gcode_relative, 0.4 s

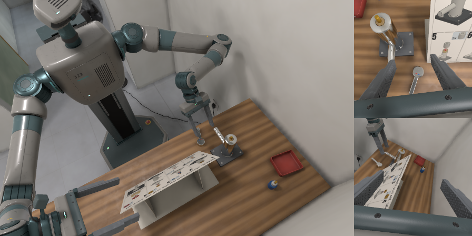R 693 -136 445, 12 88 -47, 96 2 28, 128. L 557 283 178, 51 -2 -86, -3 -100 0, 78. Base. Camera 905 -41 1078, -45 25 -86, 59 81 -8

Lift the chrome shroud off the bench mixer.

T2 G91 G1 X70.8 Y38.8 Z28.2 A-0.1 B0.1 C6.9 S77.5
